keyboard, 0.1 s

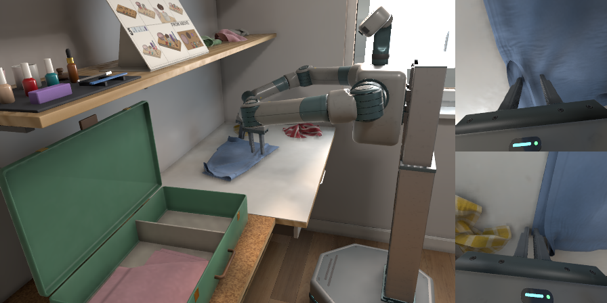R 35 721 1978, -21 96 21, -58 5 -81, 12. L 115 717 1743, 7 99 12, -83 0 56, 47. Base. Camera 738, -2 38 93, 100 7 0

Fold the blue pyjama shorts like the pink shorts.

-
